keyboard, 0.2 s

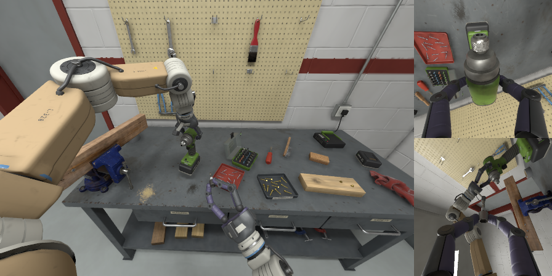R 18 346 272, -53 -32 79, -61 79 -9, 11, tips 0 -13 145, 0 14 146. L -77 351 555, 2 89 45, -91 -17 37, 51, tips 0 34 146, 0 -34 147. Camera 628, 0 55 83, 100 0 0

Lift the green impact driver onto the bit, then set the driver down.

R> x10 L> d23 r2 s30 q8 x15
